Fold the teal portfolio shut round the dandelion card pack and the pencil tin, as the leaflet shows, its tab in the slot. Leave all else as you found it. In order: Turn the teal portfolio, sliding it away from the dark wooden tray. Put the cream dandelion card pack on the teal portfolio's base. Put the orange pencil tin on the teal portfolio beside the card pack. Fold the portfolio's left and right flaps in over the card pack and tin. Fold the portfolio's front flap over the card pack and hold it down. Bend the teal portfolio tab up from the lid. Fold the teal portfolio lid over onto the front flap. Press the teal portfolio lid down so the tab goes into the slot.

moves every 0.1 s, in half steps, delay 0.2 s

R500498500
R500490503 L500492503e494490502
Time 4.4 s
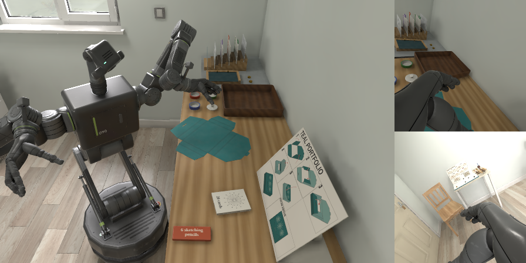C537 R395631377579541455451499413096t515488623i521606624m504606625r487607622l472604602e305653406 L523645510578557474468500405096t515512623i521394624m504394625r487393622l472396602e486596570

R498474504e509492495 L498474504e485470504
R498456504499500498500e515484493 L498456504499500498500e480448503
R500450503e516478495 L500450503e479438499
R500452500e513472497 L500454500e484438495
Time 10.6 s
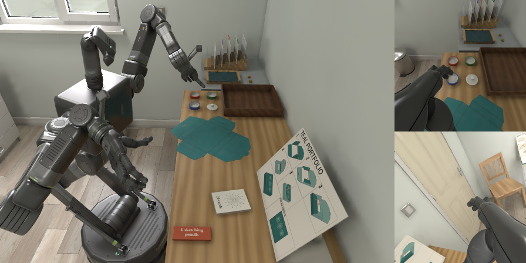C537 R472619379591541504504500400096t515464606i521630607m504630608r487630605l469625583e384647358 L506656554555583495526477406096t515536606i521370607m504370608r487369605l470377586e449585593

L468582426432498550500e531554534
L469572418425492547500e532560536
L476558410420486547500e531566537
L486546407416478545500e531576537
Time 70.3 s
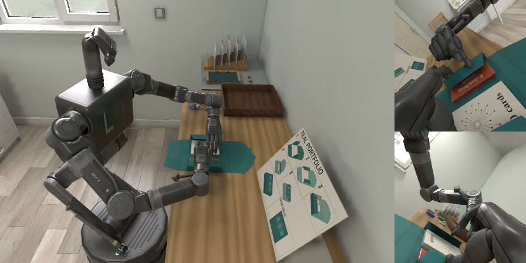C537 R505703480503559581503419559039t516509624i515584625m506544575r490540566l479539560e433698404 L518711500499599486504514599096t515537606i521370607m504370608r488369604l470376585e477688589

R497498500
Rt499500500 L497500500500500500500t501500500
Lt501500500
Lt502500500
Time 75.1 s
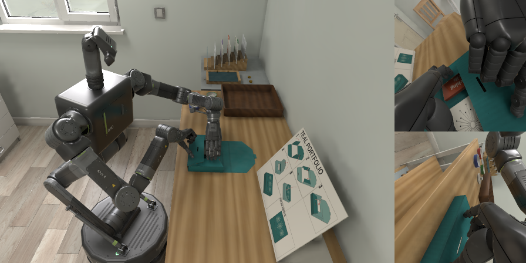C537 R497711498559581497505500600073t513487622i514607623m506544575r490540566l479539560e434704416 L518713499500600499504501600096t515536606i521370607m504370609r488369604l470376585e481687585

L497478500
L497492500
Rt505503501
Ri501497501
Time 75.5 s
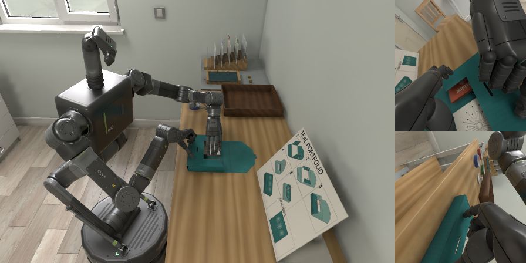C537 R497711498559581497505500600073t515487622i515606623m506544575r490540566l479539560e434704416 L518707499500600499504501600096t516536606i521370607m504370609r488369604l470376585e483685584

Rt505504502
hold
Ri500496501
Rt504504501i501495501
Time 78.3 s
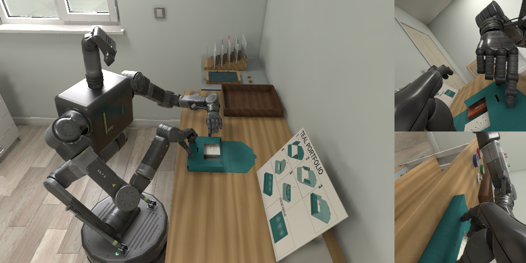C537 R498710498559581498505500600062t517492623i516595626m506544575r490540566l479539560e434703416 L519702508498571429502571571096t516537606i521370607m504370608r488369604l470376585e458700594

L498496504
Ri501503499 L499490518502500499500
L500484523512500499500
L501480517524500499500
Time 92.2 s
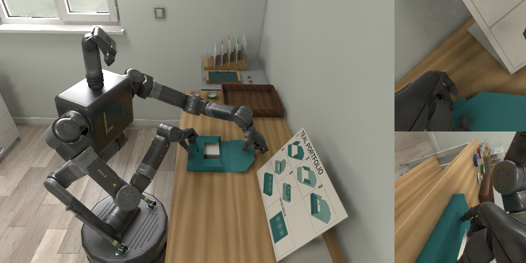C537 R499710498559581497505500600063t517491622i515595626m506544575r490540566l479539560e435703416 L572716495485599501401485503027t516482606i516424607m506457574r490460566l479461560e498681548

L499496498
hold
hold
Ri502499500
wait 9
Ri501498501
hold
hold
hold
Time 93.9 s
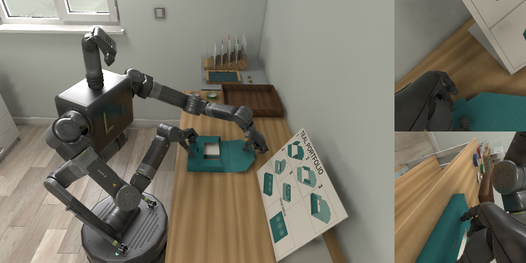C537 R499710498559581497505500600063t517491622i516595626m506544575r490540566l479539560e435703416 L572716495485599501401485503027t516482606i516424607m506457574r490460566l479461560e498681548

Ri501499500
Ri501500500
hold
Ri501501500
hold
hold
Ri501501500
Ri501502499
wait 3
Ri501501500
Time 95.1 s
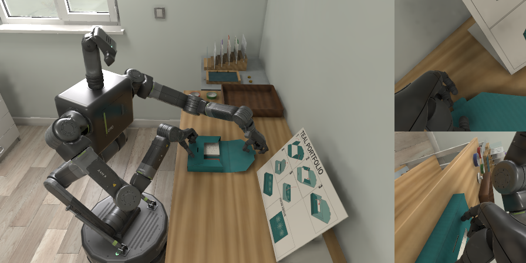C537 R499710497559581497505500600064t517491622i516596626m506544575r490540566l479539560e435703416 L572716495485599501401485503027t516482606i516424607m506457574r490460566l479461560e498681548

hold
Ri501500501
Ri501499501
Ri501498501
hold
Ri501499500
hold
Ri501500500
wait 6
Ri502500500
hold
Ri501501500
hold
Ri501500500
L496506501500500503500
L492518499
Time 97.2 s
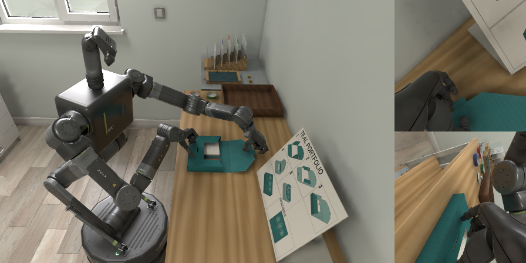C537 R499710498559581497505500600064t517491622i516597626m506544575r490540566l479539560e435703416 L572716495485599501401485503027t516482606i516424607m506457574r490460566l479461560e498681548

L492524499499500506500
L492520499499500506500
L489510499501500504500
L484504499
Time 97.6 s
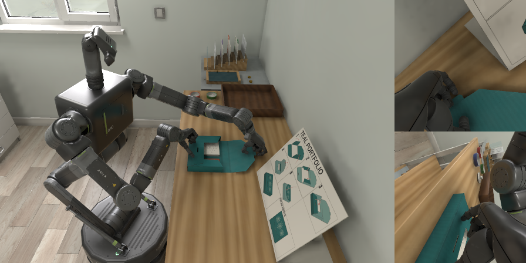C537 R499710498559581497505500600064t517491622i516597626m506544575r490540566l479539560e435703417 L571720495482598500402482503027t516482606i516424607m506457574r490460566l479461560e497682548

Ri501499500 L484498499
L486498501499500496500
Ri501498501 L490500500500500487500
L493504500500500477500e488516530
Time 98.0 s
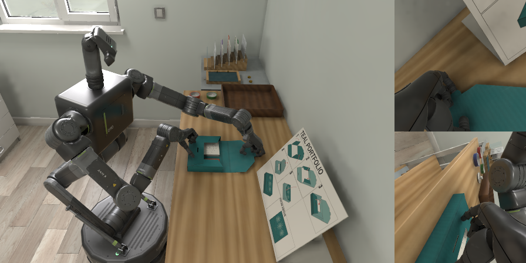C537 R499710498559581497505500600064t517491622i516597626m506544575r490540566l479539560e435703417 L568721495481598501402481503027t516482606i516424607m506457574r490460566l479461560e497683548

L493504498499500476500
L493504498499500476500
L492502499500500480500
L490498500499500483500t500502501
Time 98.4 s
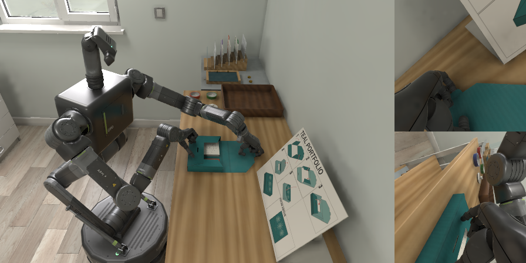C537 R499710498559581497505500600064t517491622i516596626m506544575r490540566l479539560e435703416 L568722495495600500400495503026t516481606i516423608m506457574r490460566l479461560e494686553

Ri501499500 L489496499499500488500
L486496498500500493500t500503501
Ri501500500 L486498498502500499500
L487500500501500504500i500502499
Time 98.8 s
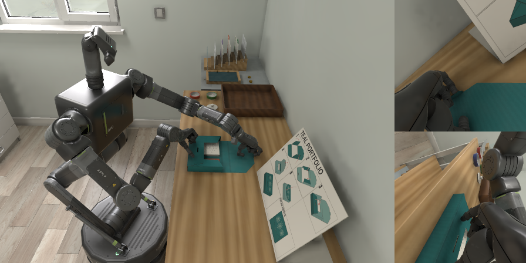C537 R499710498559581497505500600064t517491622i516596626m506544575r490540566l479539560e435703416 L567722495505600499400505503027t516482607i516423608m506457574r490460566l479461560e492689557

L487502500500500510500
L487502500499500516500i500501500
L490504500501500514500t500496499i500504499r500500499l500500499
L494502499t500494499i500504500m500500497r500500497l500500497
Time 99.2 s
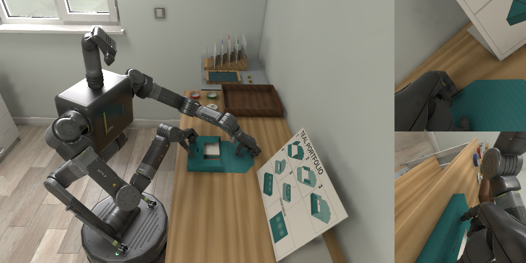C537 R499710498559581497505500600064t517491622i516597626m506544575r490540566l479539560e435703416 L565722495501600500400501502029t516484607i516422607m506457574r490460566l479461560e492689558

L499496498502500496500t501494499i501505500
Ri501500500 L506488498501500484500t500502500i500501501m500500501r500500501l500500501
L516486498498500481500l500500502
L523488500499500486500
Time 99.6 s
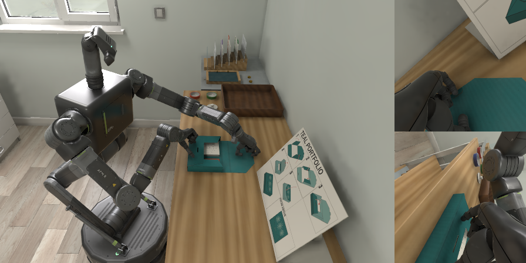C537 R499710498559581497505500600064t517491622i516597626m506544575r490540566l479539560e435703416 L564722495499600500400499502022t516478606i517426607m506456571r490460564l479461557e492689557

L517492499
hold
L502496499500500497500
hold
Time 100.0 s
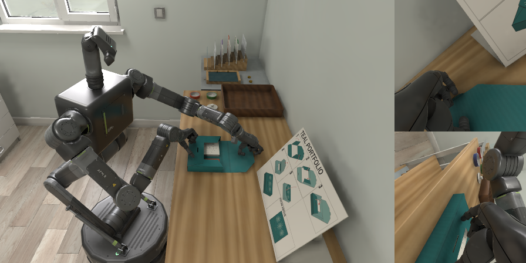C537 R499710498559581497505500600064t517491622i516597626m506544575r490540566l479539560e435703416 L568720495508600500400508502027t516482606i516424607m506457574r490460566l478461559e492689557

L497498500
hold
hold
hold
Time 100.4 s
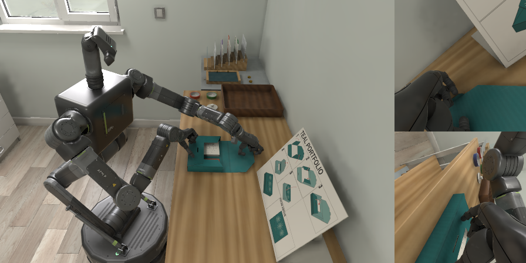C537 R499710498559581497505500600064t517491622i516597626m506544575r490540566l479539560e435703416 L568720495509600500400509503027t516483606i516424607m506457574r490460566l478461560e492689557

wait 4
Ri501499500
hold
L500498500t501496500i501504500
L503498500t501490500i501510500
L507498500t501488500i501512500
Ri501498501 L507500500t501491500i501512500
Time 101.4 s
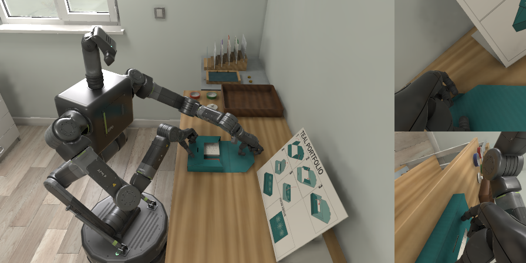C537 R499710498559581497505500600064t517491622i516597626m506544575r490540566l479539560e435703416 L569720495509600500400509502024t516481606i517426607m506457574r490460566l478461560e492689557

L507500500i501505500
Ri501497501 L507500500t500498500i500501500
L507500500t500495500i500498500
L507500500t500502499i501505498m500500499r500500499
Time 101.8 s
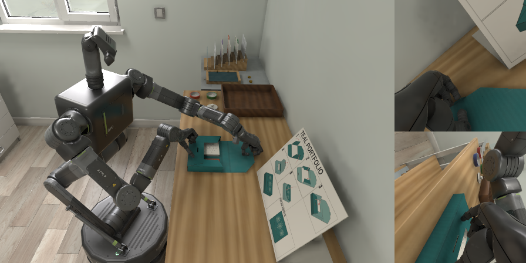C537 R499710498559581497505500600064t517491622i516596626m506544575r490540566l479539560e435703416 L570721495509600500400509502008t518470607i518437608m506457574r490460566l478461560e492688557

L507500500t501498497i502511496m500500497r500500497l501500497
L507500500t501494496i503515494
Ri501498500 L506498501t501492497i502510496m500500497r500500497
Lt501493498i501508498m500500497r500500497l501500498
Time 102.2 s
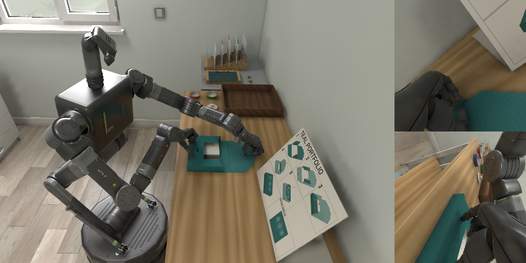C537 R499710498559581497505500600064t517491622i516596626m506544575r490540566l479539560e435703416 L572721495508600500400508502003t518469605i519444605m506457572r490460564l479461558e493688556

Lt500497500i500504500m500500497r500500497l501500498
L497498500t499500501i499503501m500500497r500500497l500500498
Lt499501501i499502501m500500497r500500497l500500498
Lt499502501i499501501m500500497l500500498
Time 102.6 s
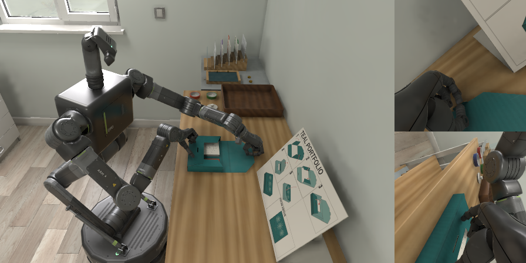C537 R499710498559581497505500600064t517491622i516596626m506544575r490540566l479539560e435703416 L573721496509600500400509502000t518463604i521449605m506456569r490460561l479461555e493688555

Ri501497501 Lt500502501r500499498l500499498
Lt501499499i501503498m500499499r499498499l500499499
Ri501496501 Lt501495498i501505497m500499499
L494484499501500484500t501493497i501506496m500499498r500499499l500499499
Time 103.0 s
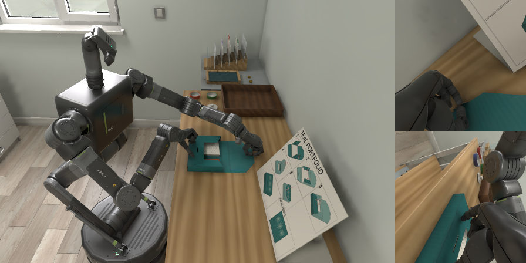C537 R499710498559581497505500600064t517491622i516596626m506544575r490540566l479539560e435703416 L573721495509600500400509502000t518465605i519449607m506456566r490460558l479460553e493688555

L487462500500500460500t500492497i501508496r500499498
L477444500497500444500
Ri500496501 L472436499498500438500i502509495m500500499r500499499l500499499e471522550
L464434500498500438500
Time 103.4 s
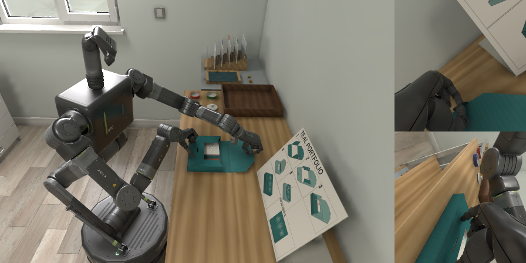C537 R499710498559581497505500600064t517491622i516596626m506544575r490540566l479539560e435703416 L573717496525597500403525502000t518462605i520450607m506455564r490458557l478459552e491689558

L459438499498502441500r500499499
L452440499498502448500
Ri501498500 L453450498500500460500
Ri501499500 L468468497499500478500
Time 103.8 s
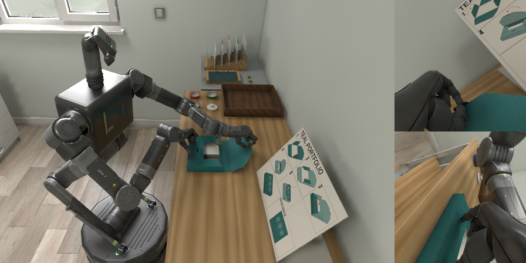C537 R499710498559581497505500600063t517491622i515594626m506544575r490540566l479539560e435703416 L568703496562579498421562502000t518462605i519450607m506455563r490457556l478458551e485694567

hold
Ri502500500
hold
hold
